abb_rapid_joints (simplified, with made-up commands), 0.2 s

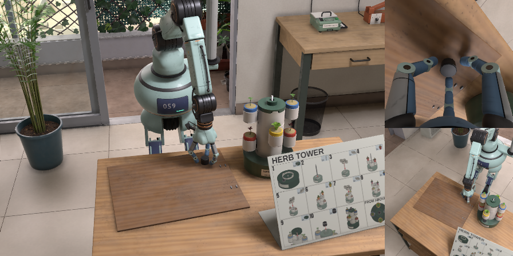R joints -9 43 105 -3 25 -86, 460 77 28, 0 0 -100, -13 99 0, 51, tips 0 -33 147, 29 16 146, -29 17 147. Torso joints 284. Base. Camera 2030 -200 1142, -85 12 -52, 16 99 -2
MoveAbsJ [-9.0,43.2,105.1,-2.8,24.6,-86.0], v10, fine, tool0;
g_MoveTo 50.6;
Set_thumb [0.0,-33.4,147.0];
Set_index [28.9,16.5,146.4];
Set_middle [-28.6,16.9,146.9];
Set_torso [283.6];
Set_base [0.0,0.0,0.0];

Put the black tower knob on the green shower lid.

g_MoveTo 40.5;
Set_thumb [0.0,-27.4,147.0];
Set_index [24.9,14.5,146.4];
Set_middle [-23.6,13.9,146.9];
Set_base [0.0,-0.2,0.0];
